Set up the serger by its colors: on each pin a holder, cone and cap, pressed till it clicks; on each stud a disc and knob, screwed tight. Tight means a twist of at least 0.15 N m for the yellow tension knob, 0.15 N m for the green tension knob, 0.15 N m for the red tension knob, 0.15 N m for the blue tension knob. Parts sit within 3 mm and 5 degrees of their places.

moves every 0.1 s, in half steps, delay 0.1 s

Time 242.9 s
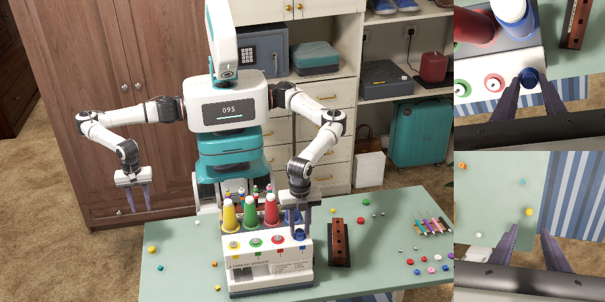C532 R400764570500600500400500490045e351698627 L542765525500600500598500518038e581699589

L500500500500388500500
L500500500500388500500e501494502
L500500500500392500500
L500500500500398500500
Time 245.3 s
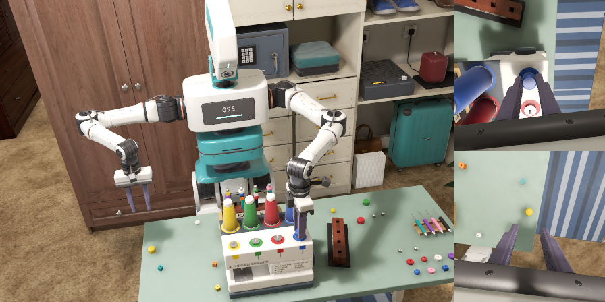C532 R400764570500600500400500490045e351697627 L542766525500600500510500401027e581699589

L500500500500554500500
L500500500500554500500
L500500500500552500500
L500500500500532500500
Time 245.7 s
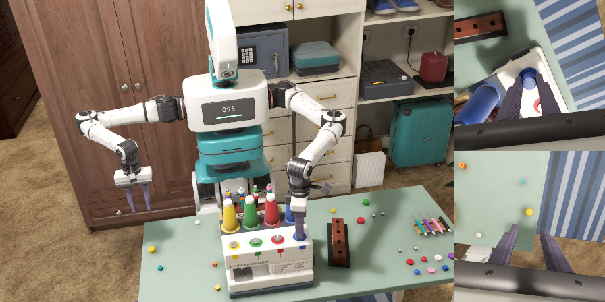C532 R400764570500600500400500490045e351697627 L542766525500600500469500405027e581699589

hold
L500500500500502500500
hold
hold
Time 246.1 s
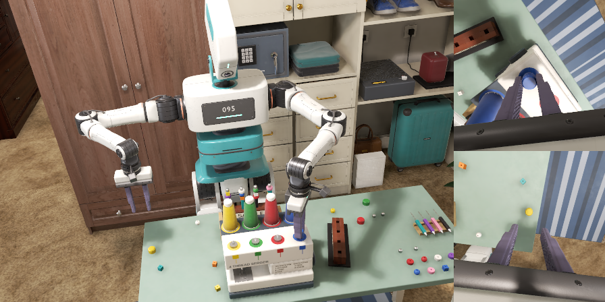C532 R400764570500600500400500490045e351697627 L542766525500600500460500408027e581699589

L500500500500522500500
L500500500500544500500
L500500500500552500500
L500500500500548500500
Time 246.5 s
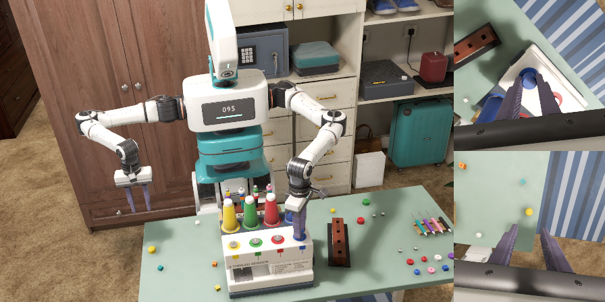C532 R400764570500600500400500490045e351697627 L542766525500600500442500419027e581699589

L500500500500530500500
hold
L500500500500502500500
hold
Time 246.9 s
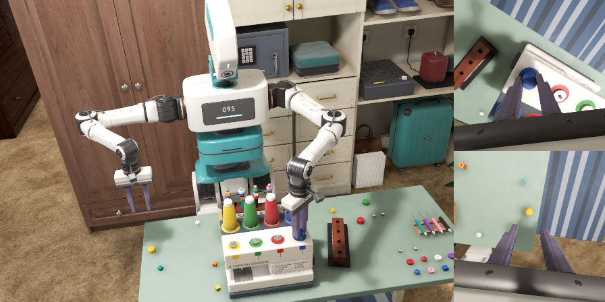C532 R400764570500600500400500490045e351697627 L542766525500600500428500431027e581699589

L500500500500504500500
L500500500500522500500
L500500500500542500500
L500500500500552500500
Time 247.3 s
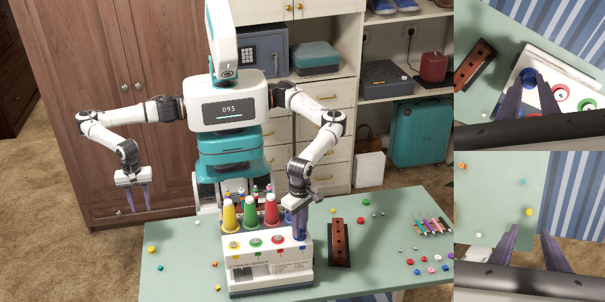C532 R400764570500600500400500490045e351697627 L542766525500600500423500436027e581699589

L500500500500550500500
L500500500500530500500
hold
hold
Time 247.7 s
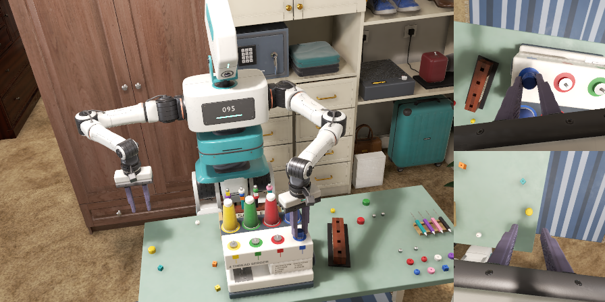C532 R400764570500600500400500490045e351697627 L542766525500600500407500464027e581699589

L500500500500524500500
L500500500500546500500
L500500500500554500500
L500500500500552500500
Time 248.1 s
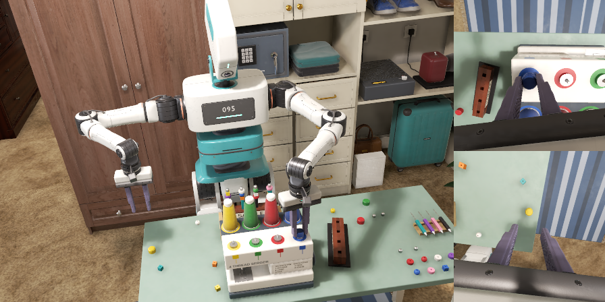C532 R400764570500600500400500490045e351697627 L542766525500600500401500484027e581699589

L500500500500534500500
hold
hold
hold
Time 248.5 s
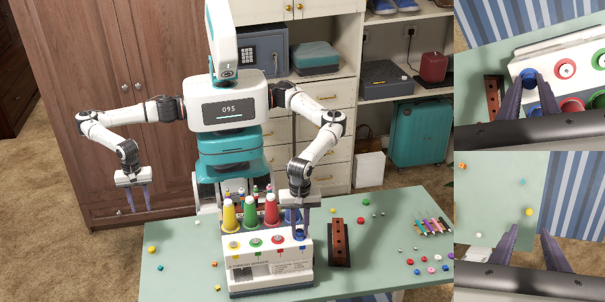C532 R400764570500600500400500490045e351697627 L542766525500600500400500503028e581699589

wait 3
L499500503
hold
hold
L501500502500502500510
hold
hold
L501500502500502500500
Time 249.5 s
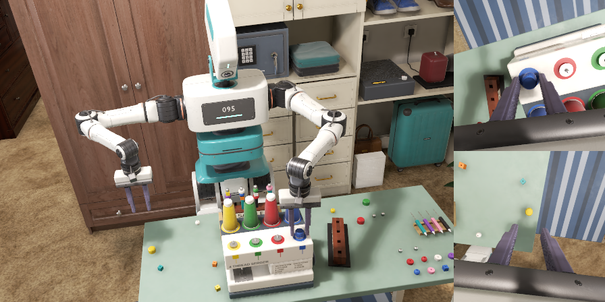C532 R400764570500600500400500490045e351697627 L542766525500600500400500503038e581699589

L501486502
L504460502
L521448518
L546456542
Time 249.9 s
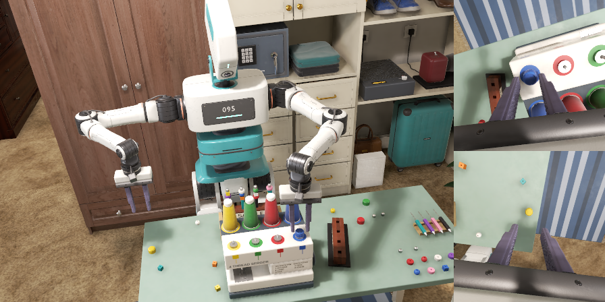C532 R400764570500600500400500490045e351697627 L544759527500600500400500504038e584696591

L566480560500486500507e575486547
L571510564500460500500
L569532565503440501500
L567542562503432501500
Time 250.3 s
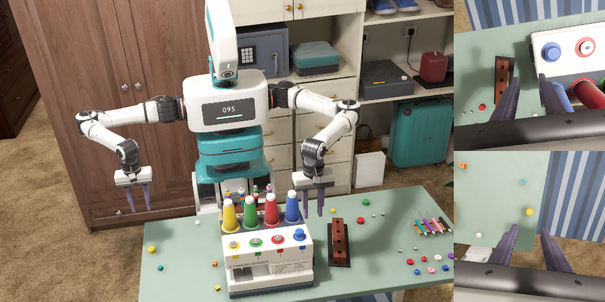C532 R401764570500600500400500490045e351698627 L557758539500600499401500484038e597695600

L566546560501430502500
L566550560500430500500
L566550560500430500500
L565550558503430501500
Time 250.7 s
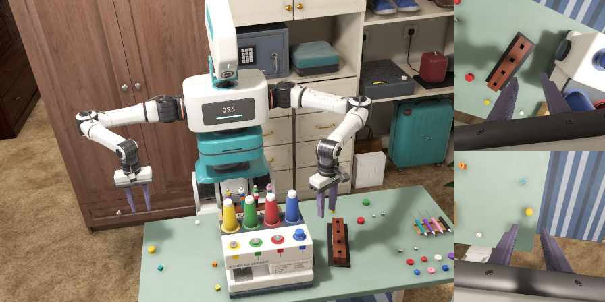C532 R400764570500600500400500490045e351698627 L573770554500600499427499432045e613701618

L565550558501428502500
L565550558500430500500
L565548558500430500500
L565548558500430500500
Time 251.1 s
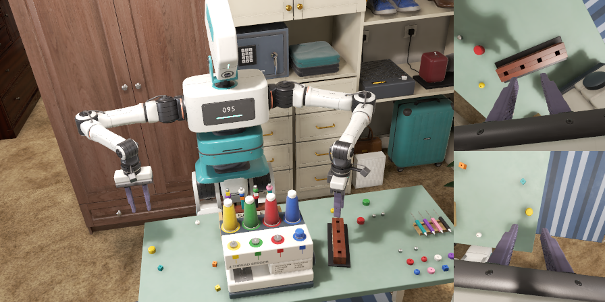C532 R400764570500600500400500490045e351698627 L585779565500600499466499406045e619703630

L565550558502430499500
L565552558501430502500
L564554557500430500500
L562556558500430500500
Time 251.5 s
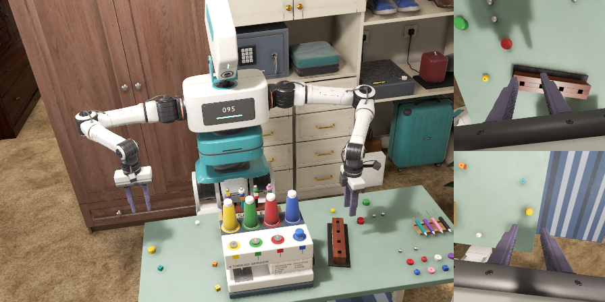C532 R400764570500600500400500490045e351698627 L599791578499600499519500402045e623704645

L557560554500430500500
L557566549500430500500
L545566538500440500500
L527562523500456500500
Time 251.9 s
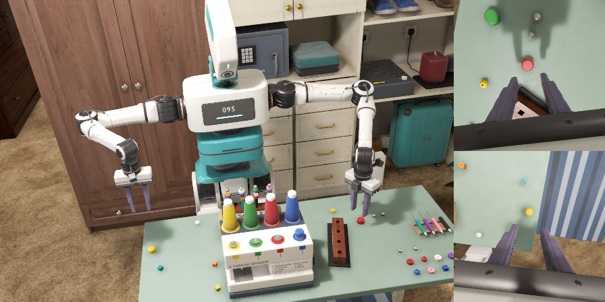C532 R400764570500600500400500490045e351698627 L612804589500600500566500425045e624704656

L511546510500474500500
L502522503
L500504500499498498500
hold
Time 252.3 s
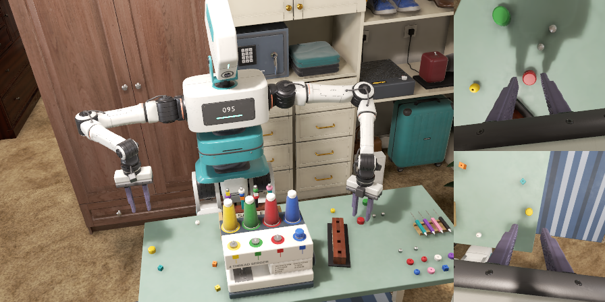C532 R400764570500600500400500490045e351698627 L614812592500600499577500437045e624705655

hold
L500510500
L500522500
L500528500
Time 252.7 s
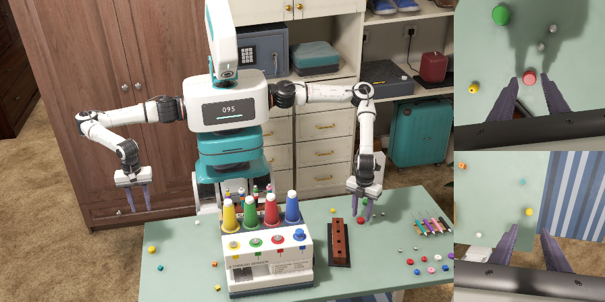C532 R400764570500600500400500490045e351698627 L614814592500600499577499437045e624706655

L499524498
L499514498e500500488
hold
L502498499500500500500
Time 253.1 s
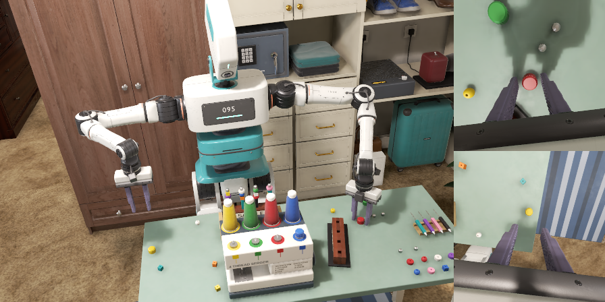C532 R400764570500600500400500490045e351698627 L614818591500600499577499437045e623707653

L500500500500500500475
L500500500500500500500
hold
hold
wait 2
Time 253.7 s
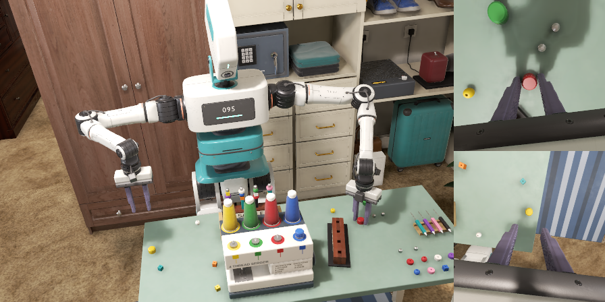C532 R400764570500600500400500490045e351698627 L614818592500600499577500437028e624707652

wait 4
L501500497
hold
hold
hold
L500472500500494500500
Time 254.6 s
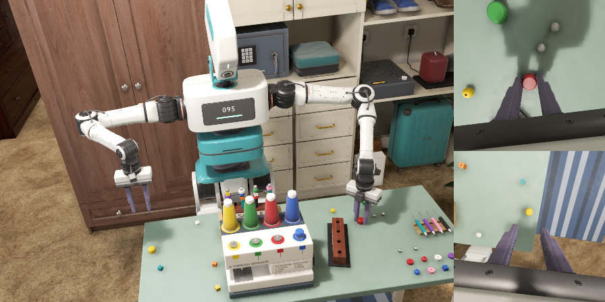C532 R400764570500600500400500490045e351698627 L614818591500600499577500437028e623707652

L497442499500486500500
L492416495500472500500
L481404488501460502500
L465404475501454502500
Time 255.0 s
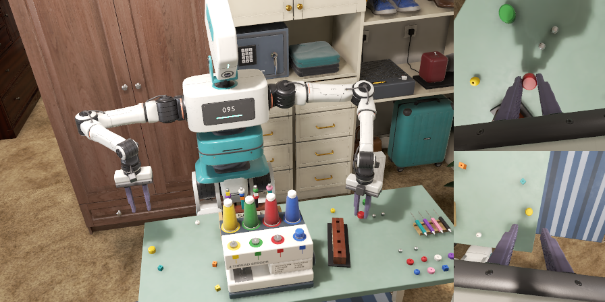C532 R400764570500600500400500490045e351698627 L613807591500600499584499446028e624704657

L449414464503452501500
L435426453503454501500
L428434446500454500500
L427438444500452500500
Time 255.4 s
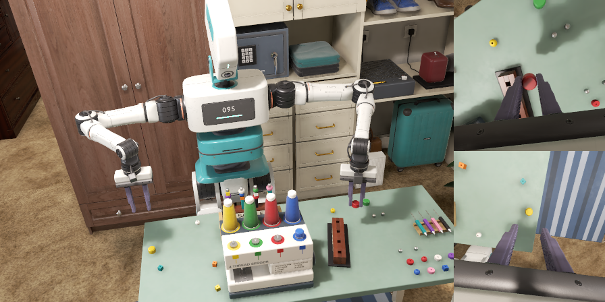C532 R400764570500600500400499490045e351698627 L603788583500600500598500478028e624703654

L425440445501452502500e489490426
L425440445501452502500e483486424
L427440444500452500500
L425442445500452500500
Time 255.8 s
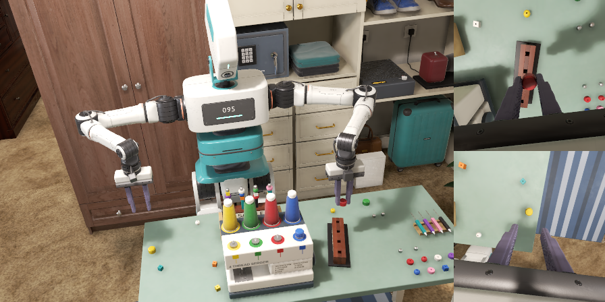C532 R400764570499600500400499490045e351698627 L585772569500600500598500518028e620701634

L425440445498452501500
L425438445498454501500
L426440447500454500500
L425440445500452500500
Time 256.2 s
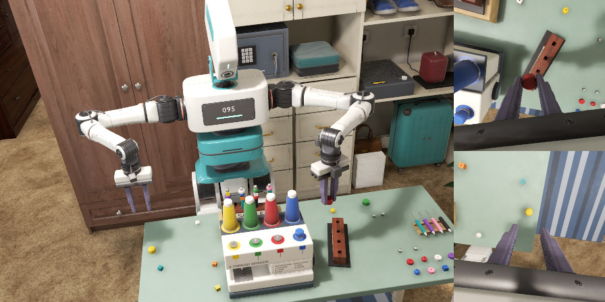C532 R400764570499600500400499490045e351698627 L571761559500600500588500547028e614698621

L425440445500452500500
L425438445498452501500
L425440445498452501500
L426440447500452500500
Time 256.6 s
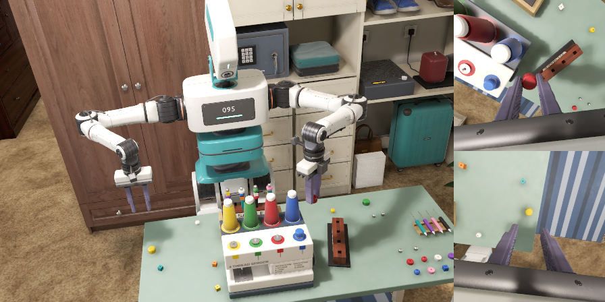C532 R400764570499600500400499490045e351698627 L553746545500600500562500579028e598691601

L425440445500454500500
L425440445498454501500
L425442445497454499500
L424460444497452499500
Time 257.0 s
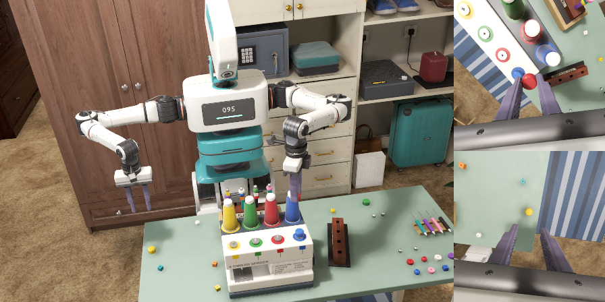C532 R400764570499600500400499490045e351698627 L539734535500600501535500594028e584685592

L427488444499452498500
L451542460500454500500
L477588479498454501500
L496610493498452501500
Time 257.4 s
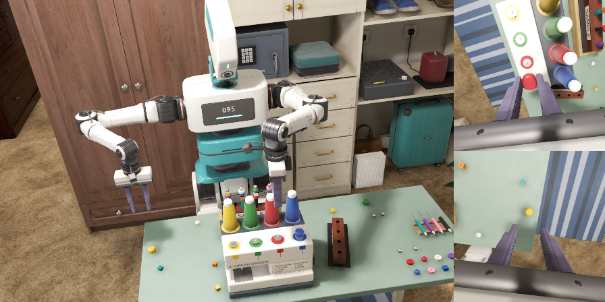C532 R400764570500600500400500490045e351698627 L524732524501600501500499600028e564682585

L502608499498454501500
L501592502498468501500
L500570500500482500500
L502538499500490500500
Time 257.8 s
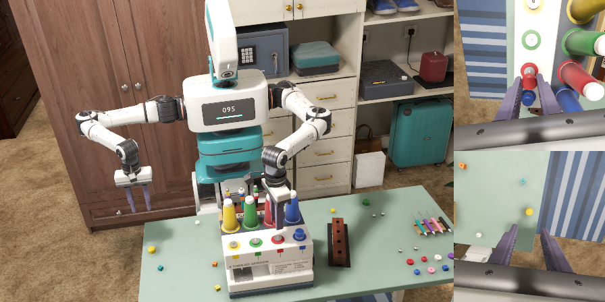C532 R400764570500600500400500490045e351698627 L523755523500600500469500595028e567693584

hold
hold
hold
hold
